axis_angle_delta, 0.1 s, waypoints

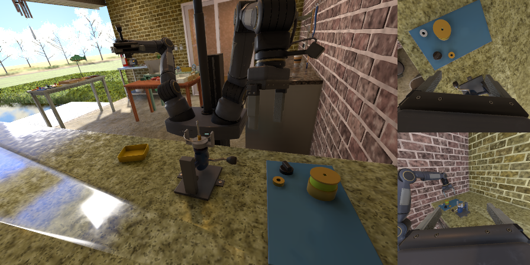R 283 -215 392, 62 78 -9, 79 -62 4, 110. L 540 389 198, 24 1 -97, 89 -42 21, 105. Base. Camera 967 417 385, -80 -40 -45, -40 91 -11

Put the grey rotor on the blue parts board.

right position: 0.0 0.0 0.0
left position: 0.6 -2.4 1.3; rotation: 0.25 -0.25 -0.94 11.4
base: 0.1 0.1 -0.1
